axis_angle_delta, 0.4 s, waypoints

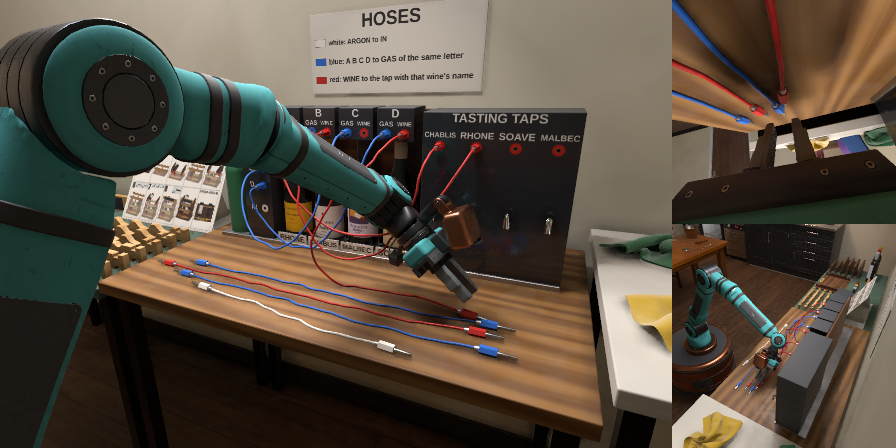R 820 -321 58, -13 -75 -65, 99 -17 0, 22. Camera 99 -403 427, 86 41 -32, 42 -91 -3

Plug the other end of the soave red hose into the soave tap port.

position: 0.8 0.0 -0.8; rotation: 0.00 0.01 -1.00 2.4
